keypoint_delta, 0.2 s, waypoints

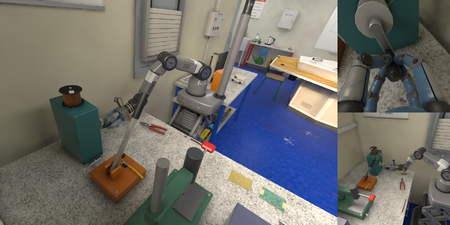R -253 567 717, -65 33 -68, -17 81 56, 12, tips 0 -12 121, 9 0 123, 0 14 125, -18 0 124. Camera 642, 7 53 84, 99 -13 0

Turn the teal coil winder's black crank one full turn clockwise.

R506501496495512509502493495t499516491i481496487m497476484r528497482
